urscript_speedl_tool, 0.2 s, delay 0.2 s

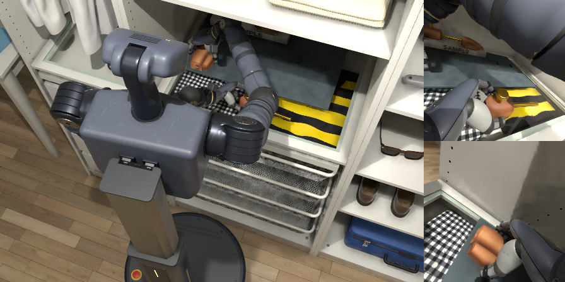R -89 1440 1201, 0 100 0, -92 0 40, 77, tips 16 -2 124, 21 90 125, 4 90 125, -12 89 121, -28 94 108. L 69 1446 990, 77 56 -30, -37 1 -93, 46, tips 16 -16 124, 25 -76 125, 7 -78 126, -10 -43 56, -22 -42 51. Base. Camera 2424, -3 86 50, 100 4 0

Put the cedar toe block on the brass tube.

speedl(in_tool([0.000, 0.000, 0.000, 0.00, 0.00, 0.00]), a=5) # right
rq_move(99) # right
set_thumb([0.005, 0.085, -0.009]) # right
set_index([-0.003, -0.045, -0.006]) # right
set_middle([0.001, -0.027, -0.005]) # right
set_ring([0.000, -0.010, 0.000]) # right
set_little([0.000, 0.000, 0.000]) # right
speedl(in_tool([0.000, 0.000, 0.000, 0.00, 0.00, 0.00]), a=5) # left
rq_move(172) # left
set_thumb([0.000, 0.000, 0.000]) # left
set_index([0.000, 0.000, 0.000]) # left
set_middle([0.000, 0.000, 0.000]) # left
set_ring([0.000, 0.000, 0.000]) # left
set_little([0.000, 0.000, 0.000]) # left
set_base([0.000, 0.000, 0.00])
